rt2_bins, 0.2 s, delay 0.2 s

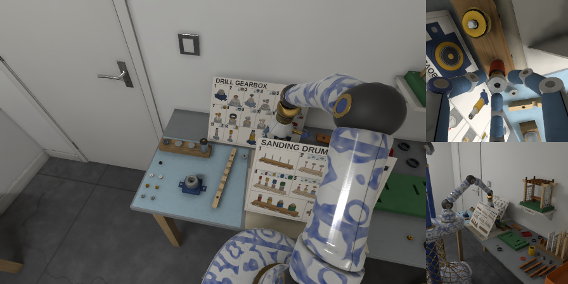R 577 27 115, 1 0 -100, -65 76 0, 34, tips 0 -25 146, 22 13 146, -21 12 146. Base. Camera 14 167 780, 61 13 -78, 20 -98 0

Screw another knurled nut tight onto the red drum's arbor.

0 128 128 128 128 128 128 219 128 131 128 125 126 128 131 127 128 128 128 128
